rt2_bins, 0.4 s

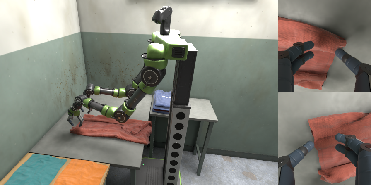R 676 -100 907, 0 0 -100, -99 13 0, 42, tips 0 -30 146, 12 29 147, -12 29 146. L 677 92 905, 0 0 -100, 99 12 0, 43, tips 0 31 146, 12 -29 147, -12 -29 147. Base. Camera 65 1120 1760, 10 -88 -46, -99 -12 2

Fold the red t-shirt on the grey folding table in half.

0 128 123 113 128 128 128 170 128 128 128 128 128 128 128 128 128 135 121 114 128 128 126 168 128 128 128 128 128 128 128 128 128 128 128 128
